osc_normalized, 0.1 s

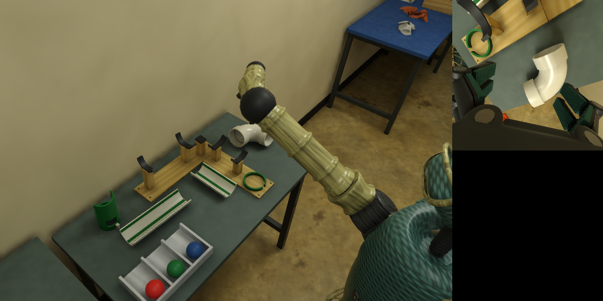R 294 -908 199, 1 17 -98, -8 -98 -17, 112. Base. Camera 733 379 1262, -18 -70 -69, -98 20 5

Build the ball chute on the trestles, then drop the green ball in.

[-0.044, -0.108, -0.093, 0.017, -0.001, -0.005, -1.00, 0.000, 0.000, 0.000]
